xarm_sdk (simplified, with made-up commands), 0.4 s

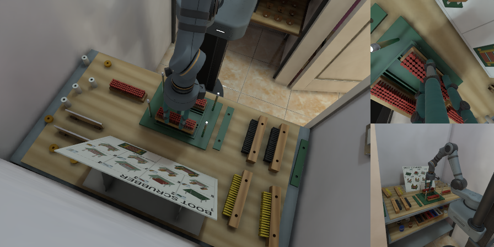R 556 81 85, 10 -4 -99, 100 -1 10, 46. Base. Camera 887 205 838, -40 -11 -91, -37 93 5
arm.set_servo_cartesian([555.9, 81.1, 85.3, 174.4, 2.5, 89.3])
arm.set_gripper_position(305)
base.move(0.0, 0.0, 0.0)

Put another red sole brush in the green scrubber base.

arm.set_servo_cartesian([555.9, 81.1, 78.3, 174.3, 2.4, 89.4])
arm.set_gripper_position(240)
base.move(0.0, -0.1, 0.0)
